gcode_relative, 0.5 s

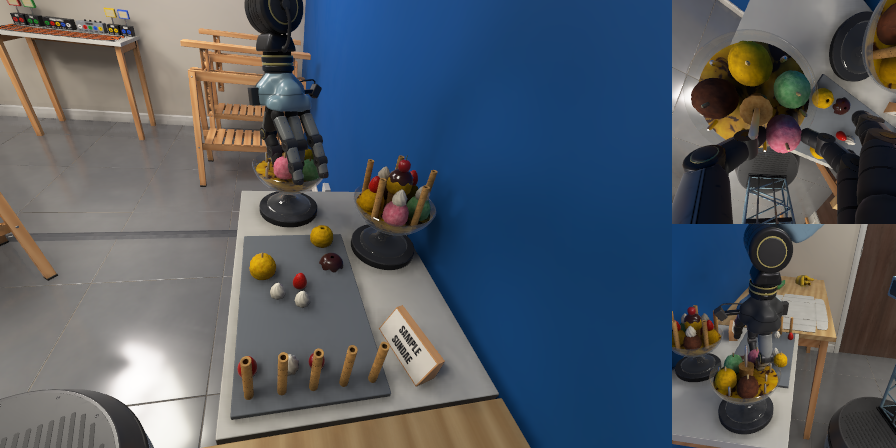R 728 173 164, 4 -17 -99, 20 -96 17, 42, tips 0 -34 175, 30 97 176, 0 31 178, -30 95 176. Camera 508 -415 462, 44 68 -59, 88 -46 12

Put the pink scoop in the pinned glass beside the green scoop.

G91 G1 X0.1 Y0.0 Z-12.6 A0.0 B0.0 C0.0 S27.5
M100 (thumb) 0.0 -1.9 0.9
M100 (middle) 0.0 2.9 1.0
